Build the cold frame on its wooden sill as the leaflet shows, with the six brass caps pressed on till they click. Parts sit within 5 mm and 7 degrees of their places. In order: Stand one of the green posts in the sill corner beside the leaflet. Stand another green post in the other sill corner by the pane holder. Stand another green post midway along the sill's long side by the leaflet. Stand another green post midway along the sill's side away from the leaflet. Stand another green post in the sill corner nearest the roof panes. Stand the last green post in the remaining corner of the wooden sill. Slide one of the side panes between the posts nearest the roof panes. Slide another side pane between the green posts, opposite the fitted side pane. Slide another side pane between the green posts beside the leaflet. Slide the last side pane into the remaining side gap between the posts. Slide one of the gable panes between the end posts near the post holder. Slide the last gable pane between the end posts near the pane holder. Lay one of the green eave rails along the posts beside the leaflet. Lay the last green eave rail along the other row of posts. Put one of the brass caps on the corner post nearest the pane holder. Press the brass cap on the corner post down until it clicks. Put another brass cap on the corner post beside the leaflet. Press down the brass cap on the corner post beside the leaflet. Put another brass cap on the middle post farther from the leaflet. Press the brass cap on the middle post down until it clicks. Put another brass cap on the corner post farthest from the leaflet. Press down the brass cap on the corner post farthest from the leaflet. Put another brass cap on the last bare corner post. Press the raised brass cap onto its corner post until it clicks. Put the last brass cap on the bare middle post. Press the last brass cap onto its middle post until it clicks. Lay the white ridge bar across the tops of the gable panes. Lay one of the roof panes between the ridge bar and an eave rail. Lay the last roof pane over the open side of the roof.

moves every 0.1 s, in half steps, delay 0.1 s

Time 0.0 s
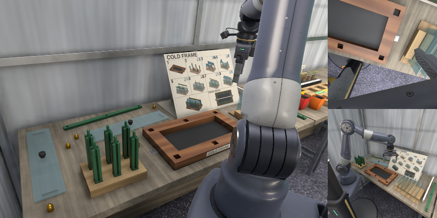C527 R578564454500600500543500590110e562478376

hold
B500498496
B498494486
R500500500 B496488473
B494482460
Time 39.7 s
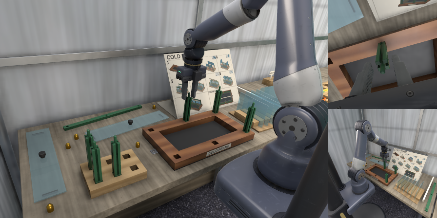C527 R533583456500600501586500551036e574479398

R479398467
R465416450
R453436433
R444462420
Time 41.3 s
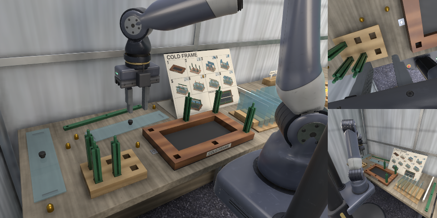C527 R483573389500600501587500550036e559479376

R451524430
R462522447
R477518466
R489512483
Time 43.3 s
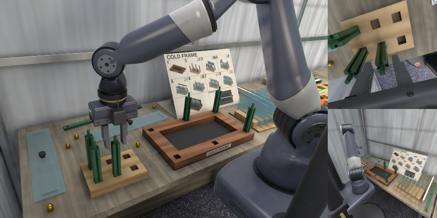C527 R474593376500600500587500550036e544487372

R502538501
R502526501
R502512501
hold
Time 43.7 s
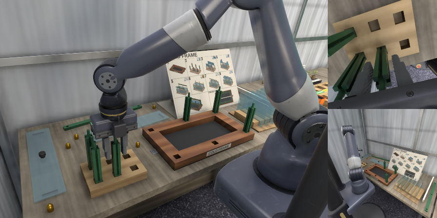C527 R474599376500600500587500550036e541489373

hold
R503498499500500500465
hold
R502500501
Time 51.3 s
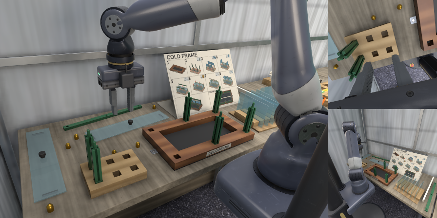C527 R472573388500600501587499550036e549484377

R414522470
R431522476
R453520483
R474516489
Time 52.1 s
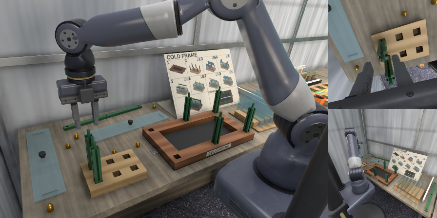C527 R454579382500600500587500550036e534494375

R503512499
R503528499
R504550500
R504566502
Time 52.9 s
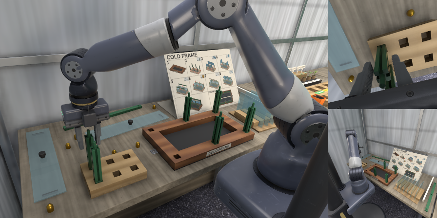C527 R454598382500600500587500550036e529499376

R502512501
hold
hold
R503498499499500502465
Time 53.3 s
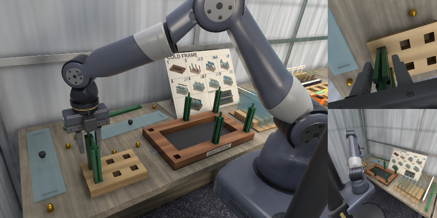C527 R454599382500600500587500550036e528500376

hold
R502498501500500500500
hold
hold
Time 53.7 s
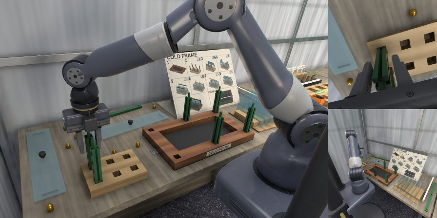C527 R454599382499600500587501550028e528500376

hold
hold
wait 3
R503488499
R503476499
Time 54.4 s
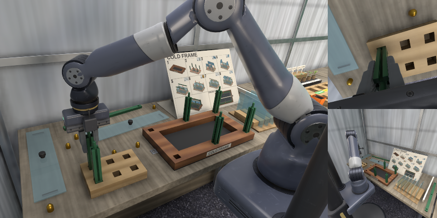C527 R454599382500600500587500550020e528500376

R503458499
R504448505
R522454527
R542468550
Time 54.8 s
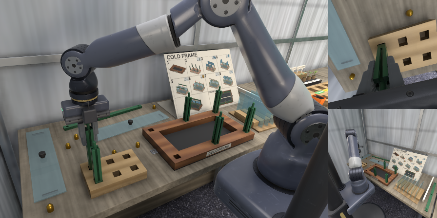C527 R455590383499600500587501550020e533496376

R558480570
R567488584
R570494587
R572496588
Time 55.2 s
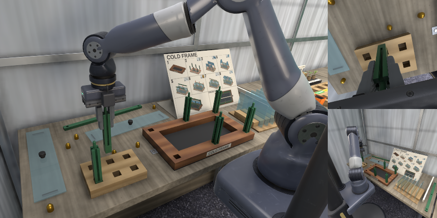C527 R468587399499600500587501550020e542489383

R568496587500498500500
R570496587
R570500587
R570502587
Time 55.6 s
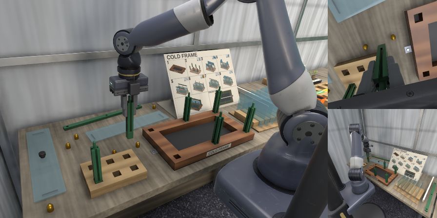C527 R482587418499600499586501551020e551485390

R562506577
R551510562
R536512543
R522512527
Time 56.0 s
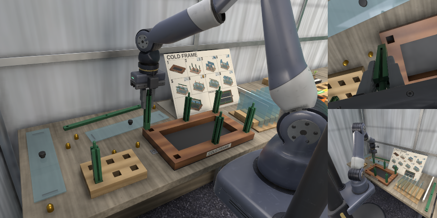C527 R495589433499600500586501550020e555484396

R510508512
R505502503
hold
hold
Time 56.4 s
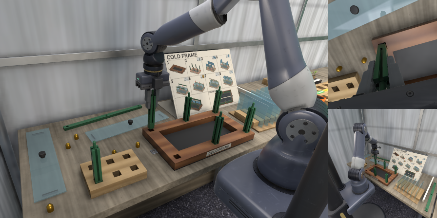C527 R497590436499600500586501551020e555485396

hold
hold
R501498498
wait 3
R503504499
R502510501501500498500
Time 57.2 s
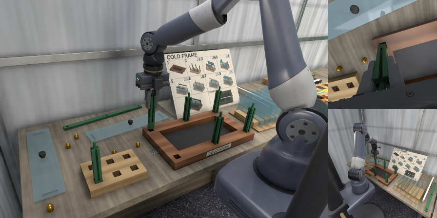C527 R497590435499600500586501551020e555485396

R502516501
R502518501
R503524499
R503528499
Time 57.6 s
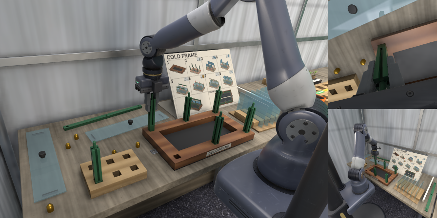C527 R496594436500600500586500551020e553486398

R503528499
R503520499
R503510499
hold
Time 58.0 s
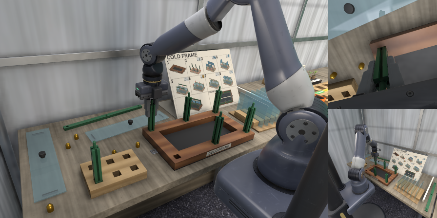C527 R497600436500600500586500551020e551488399

hold
R502500501500500500516
hold
hold
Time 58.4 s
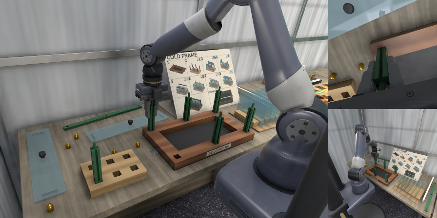C527 R497600436500600500586500551028e551488399

R503498499
R503492499
R503484499
R503468499
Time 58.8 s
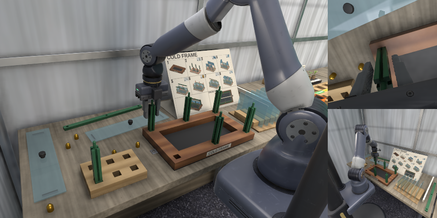C527 R497599436500600500586500551036e551487399

R503448499
R501426498
R499406493
R492398480
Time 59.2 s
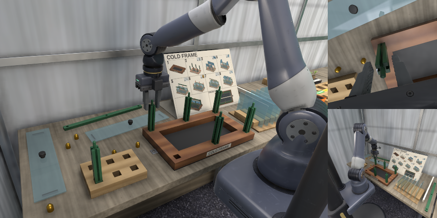C527 R496586435500600500586500551036e558483394

R484402465
R474418446
R463440427
R457468413
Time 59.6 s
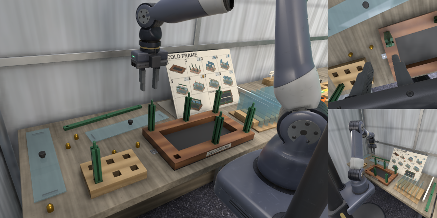C527 R492567426500600501586500550036e561480387

R455492407
R454508405
R453520407499502502500
R453524407
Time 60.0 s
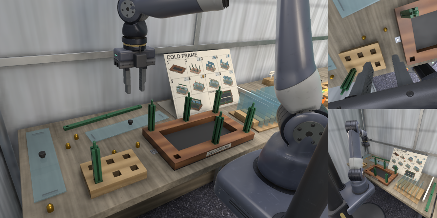C527 R481566406500600501586499550036e556481381

R453526407
R453526407
R453528407
R459528414
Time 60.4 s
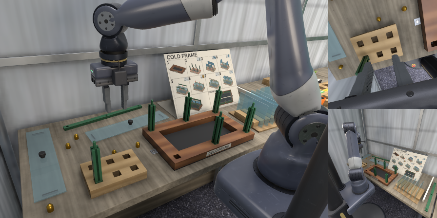C527 R470572385500600501587500550036e548485375

R465528424
R473524443
R482520464
R492514480
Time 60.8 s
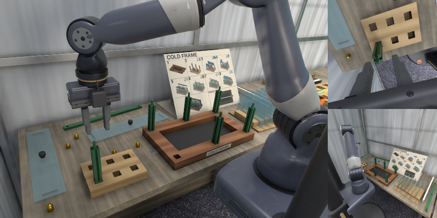C527 R462578370500600501587500550036e541489370

hold
hold
hold
hold
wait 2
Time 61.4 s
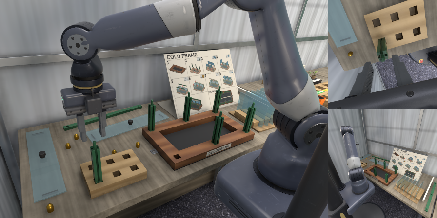C527 R462579369500600500587500550036e540489370

R503500504
hold
R502498501
hold
R503500499
R503512499
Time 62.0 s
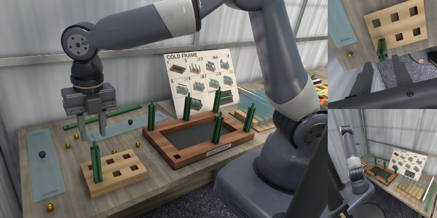C527 R462579369500600500587500550036e540489370

R501528498
R500550500
R502566501
R504564502
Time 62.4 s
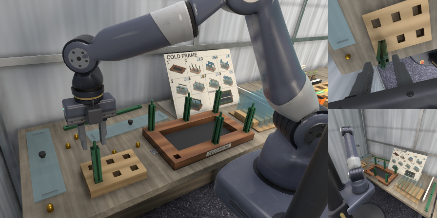C527 R461589369500600500587500550036e537492369

R504554500
R502540501
R502526501
R502512501
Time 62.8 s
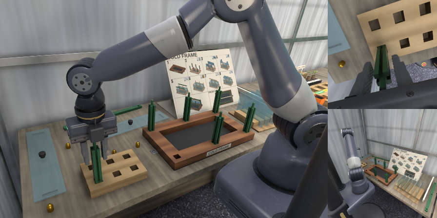C527 R461599369500600500587500550036e533495369

hold
hold
R503498499500500500465
hold
hold
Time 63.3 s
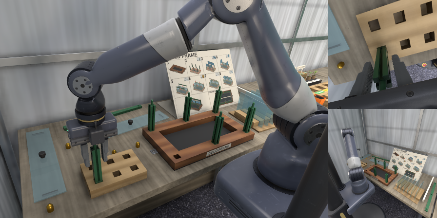C527 R462599369500600500587500550031e533495369

hold
hold
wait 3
R502488501
R502476501
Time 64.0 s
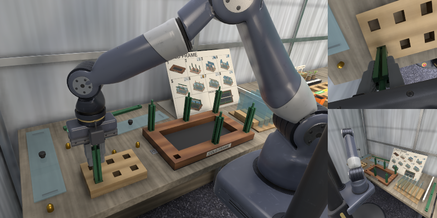C527 R462599369500600500587500550020e533495369

R502460501
R505448503
R529454513
R556468526
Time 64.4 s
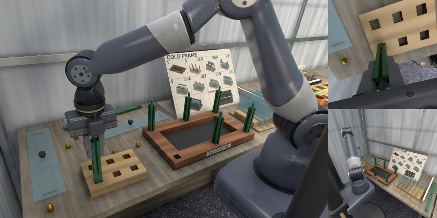C527 R462590369499600500587500550020e538491370

R579480538
R592488545
R593494546
R597496547500498500500
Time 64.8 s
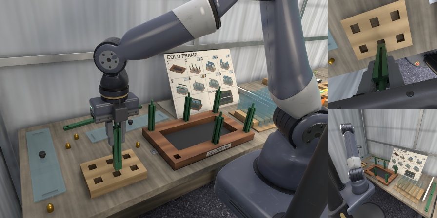C527 R480587377499600500587501550020e553482373

R595496547
R597498547
R595500547
R594502544
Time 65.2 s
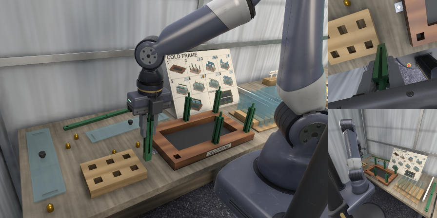C527 R500587387499600500586501551020e568476376

R585506541
R569510533
R548512525
R528512515
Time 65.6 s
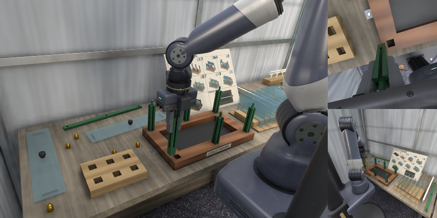C527 R517589395499600500586501550020e578474376

R512508506
hold
hold
hold
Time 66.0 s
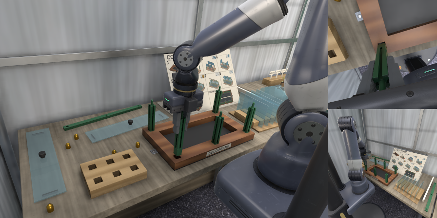C527 R520590396499600500586500550020e578474376

hold
hold
R500500500
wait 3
R502504501
R502510501
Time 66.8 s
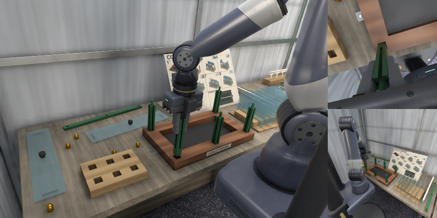C527 R519591396499600500586500550020e577474376

R502516501
R502518501
R502524501
R500530500
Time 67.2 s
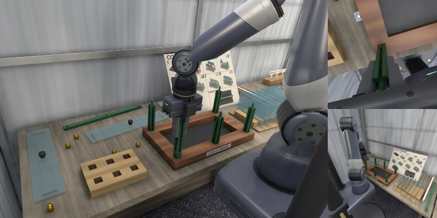C527 R519595396500600500586500551020e574475378

R502528501
R502520501
R502510501
hold
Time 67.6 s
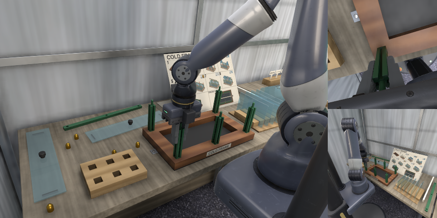C527 R519600396499600500586500550020e570476379

hold
R502500501500498500514
hold
hold
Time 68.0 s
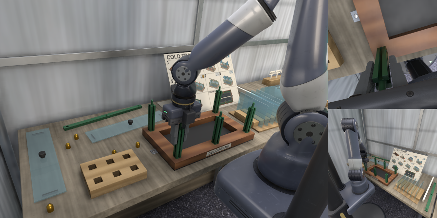C527 R519600396500600500586500551034e570476379

hold
R500494500
R501486498
R503470499
